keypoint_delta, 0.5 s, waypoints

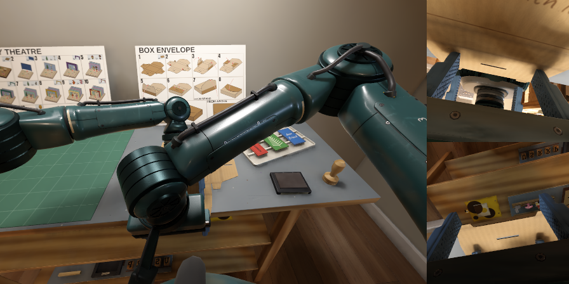R -72 354 158, -2 98 18, -99 -1 -10, 98. L -78 356 240, 7 77 -64, 99 0 11, 90. Base. Head -6 38. Camera 372, 0 62 79, 100 0 0

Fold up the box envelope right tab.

R497523497499497516498497518 L502509496504499502495499500 B500500500
